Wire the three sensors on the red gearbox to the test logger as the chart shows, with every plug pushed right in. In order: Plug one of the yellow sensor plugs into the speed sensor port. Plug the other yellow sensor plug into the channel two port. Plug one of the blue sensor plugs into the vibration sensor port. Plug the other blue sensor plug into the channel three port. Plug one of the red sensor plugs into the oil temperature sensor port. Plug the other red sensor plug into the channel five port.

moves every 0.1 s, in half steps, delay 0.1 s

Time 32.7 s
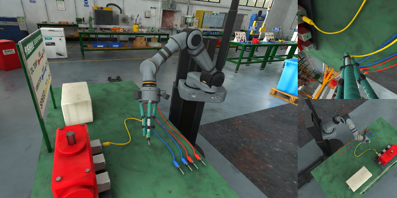C527 R504615394498582443502557582017e551522457

R425496601502550499500
R427496600502550499500
R427496600503548500500
R428496599503548500500
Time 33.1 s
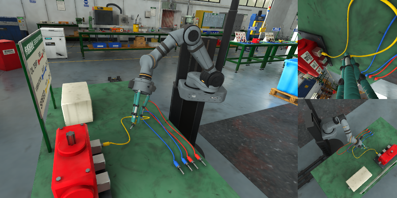C527 R487614417478582448533557576017e551519465

R427494600503550500500
R428496602501550502500
R428496602501550502500
R427496600501550502500
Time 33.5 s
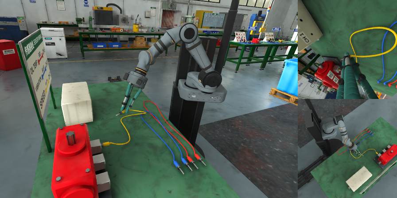C527 R471613439461583460559556559017e548518471

R423498596502548499500
R421504590502544499500
R423518567501530502500
R433530538500514503500
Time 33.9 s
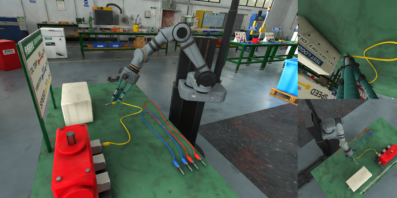C527 R454614459451584476576555536017e537520475

R452530513
R469524497
R487512493501500502500
hold
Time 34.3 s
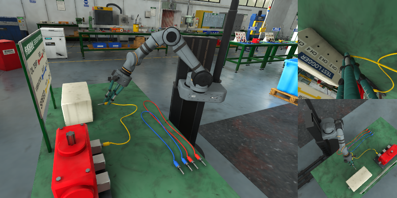C527 R444620462450583478577555533017e530524476

hold
hold
hold
hold
